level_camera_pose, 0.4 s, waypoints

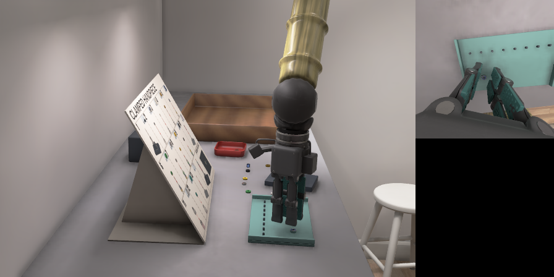R 169 449 1022, 0 100 0, 49 0 87, 23. Camera 497, 0 28 96, 100 -2 0
R542612505500600500549500587023

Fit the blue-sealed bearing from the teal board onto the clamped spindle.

R541619507500600501549499587023
